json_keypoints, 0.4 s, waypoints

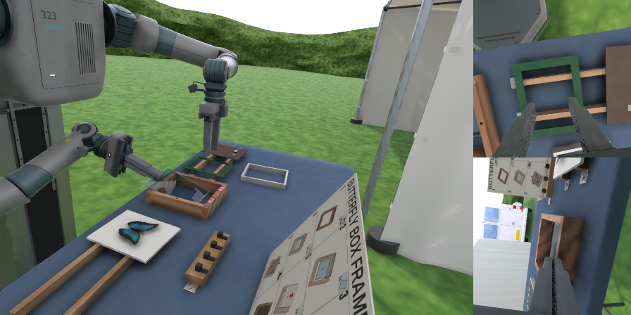R 343 55 47, 96 0 -27, -27 0 -96, 2. L 419 260 81, 0 0 -100, 0 100 0, 52. Base. Camera 769 -613 434, -26 89 -37, 94 32 10
{"right": {"points": [227.4, 55.0, 79.3, 345.9, 54.7, 57.5, 340.0, 54.7, 36.4]}, "left": {"points": [419.3, 259.7, 201.1, 419.2, 295.4, 81.1, 419.4, 223.8, 81.1]}, "base": [0.0, 0.0, 0.000]}

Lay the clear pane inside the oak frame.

{"right": {"points": [224.7, 55.1, 79.2, 345.3, 54.9, 64.7, 335.3, 55.1, 29.1]}, "left": {"points": [419.3, 259.3, 198.6, 419.3, 295.1, 78.6, 419.5, 223.5, 78.6]}, "base": [0.1, 0.0, 0.000]}
